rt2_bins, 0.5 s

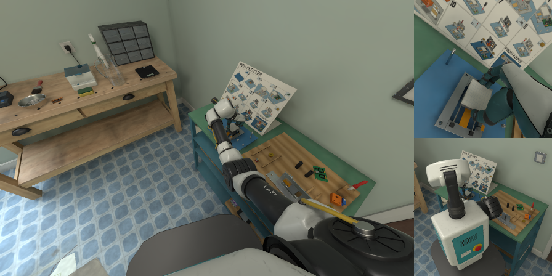R 615 -330 59, 1 0 -100, 34 -94 1, 53, tips 15 13 125, 24 80 125, 6 81 125, -10 43 56, -22 42 51. Base. Head -15 48. Camera 83 -23 655, 62 -17 -76, -26 -97 1

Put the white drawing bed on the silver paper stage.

0 123 133 122 132 127 128 153 127 128 127 128 128 128 128 128 128 128 128 128 128 128 128 128 128 128 128 128
